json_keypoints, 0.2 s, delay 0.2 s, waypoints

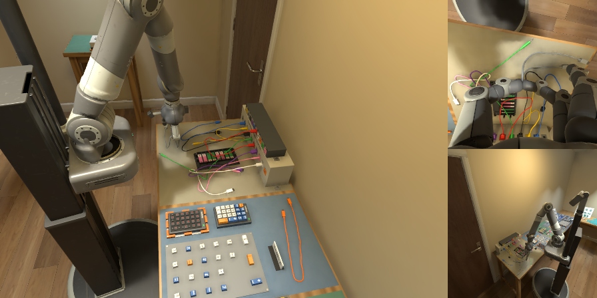R 346 185 940, 1 7 -100, 9 99 7, 0, tips 0 -10 158, 30 95 176, 0 8 160, -30 94 176. Base. Camera 150 -727 1716, 33 66 -68, 92 -39 7
{"arm": {"points": [344.6, 176.5, 1059.4, 344.6, 174.9, 939.0, 346.4, 194.8, 940.4], "thumb": [0.0, -9.9, 158.2], "index": [30.3, 94.5, 176.2], "middle": [0.0, 8.1, 160.5], "ring": [-30.3, 94.1, 176.4]}, "base": [0.0, 0.0, 0.000]}

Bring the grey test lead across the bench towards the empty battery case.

{"arm": {"points": [344.2, 122.3, 989.4, 343.7, 121.0, 869.0, 345.5, 140.9, 870.4], "thumb": [0.0, 10.4, 142.6], "middle": [0.0, -24.3, 133.8]}, "base": [-0.2, 0.0, 0.000]}
